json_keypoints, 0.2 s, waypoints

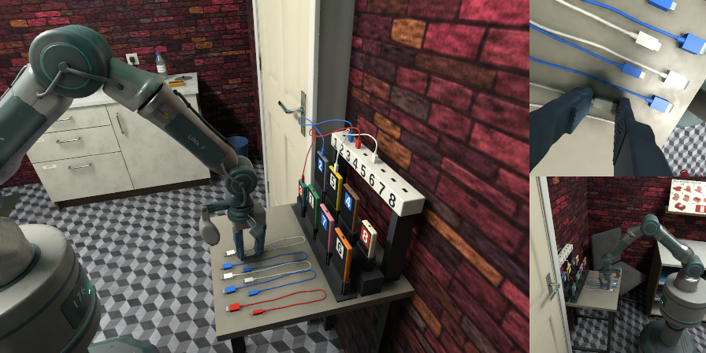R 595 -5 754, -6 0 -100, -99 -9 6, 33. Base. Camera 559 -602 1360, 15 84 -52, 97 -22 -6
{"arm": {"points": [602.1, -4.3, 873.8, 620.9, -2.4, 752.4, 568.3, -7.2, 755.7]}, "base": [0.0, 0.0, 0.000]}

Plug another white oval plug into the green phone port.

{"arm": {"points": [601.6, -4.5, 870.1, 620.5, -2.6, 748.7, 568.0, -7.4, 751.9]}, "base": [0.0, 0.1, 0.000]}
